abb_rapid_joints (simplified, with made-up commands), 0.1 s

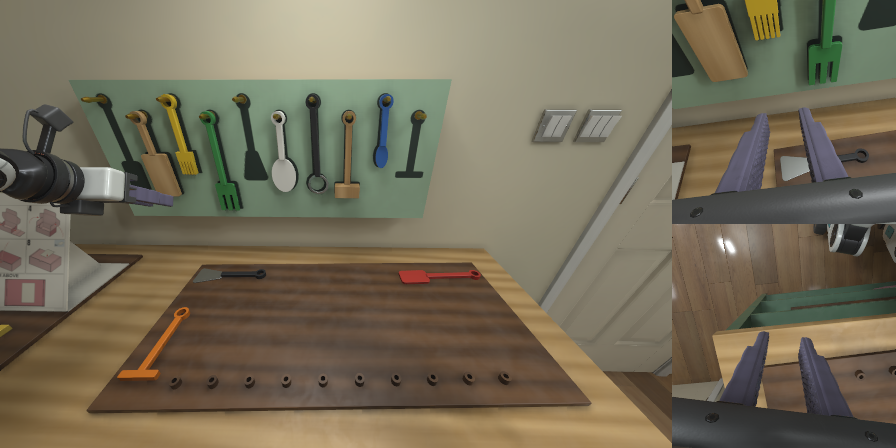R joints 105 74 -82 121 -75 107 49, 350 -330 181, 0 0 -100, -1 100 0, 34. L joints 99 101 -74 119 68 -63 36, 489 529 295, 82 21 -53, 26 -97 1, 34. Torso joints 312. Base. Head 16 29. Camera 157 25 488, 84 24 -48, 27 -96 0
T_ROB_R: MoveAbsJ [105.3,74.0,-82.2,120.9,-74.5,107.1,49.1], v10, fine, tool0;
T_ROB_R: g_MoveTo 33.9;
T_ROB_L: MoveAbsJ [98.7,100.9,-74.1,118.8,68.4,-63.4,36.2], v10, fine, tool0;
T_ROB_L: g_MoveTo 33.7;
Set_torso [312.2];
Set_base [0.0,0.0,0.0];
Set_head [15.9,28.9];

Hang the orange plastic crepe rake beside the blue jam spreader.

T_ROB_R: MoveAbsJ [105.5,73.9,-82.1,120.8,-74.4,107.3,49.2], v10, fine, tool0;
T_ROB_L: MoveAbsJ [98.2,99.6,-72.7,118.2,74.1,-72.5,34.9], v300, fine, tool0;
Set_torso [310.5];
